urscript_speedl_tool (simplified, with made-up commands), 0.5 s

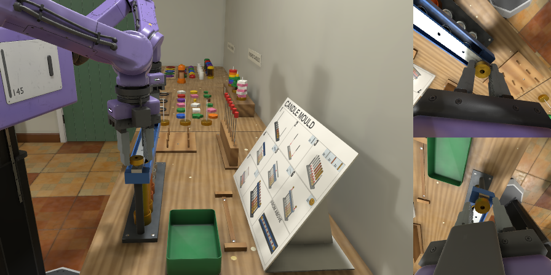R -142 291 648, 0 100 0, -83 0 -55, 40. L -166 296 1011, 0 100 0, -55 0 84, 29. Base. Camera 498, 1 35 94, 100 -2 0

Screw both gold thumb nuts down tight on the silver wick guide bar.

right: speedl(in_tool([0.000, 0.000, 0.003, 0.00, 0.00, 0.00]), a=5)
right: rq_move(205)
left: speedl(in_tool([0.000, 0.000, 0.000, 0.00, 0.00, 0.00]), a=5)
left: rq_move(207)
set_base([0.000, 0.000, 0.000])
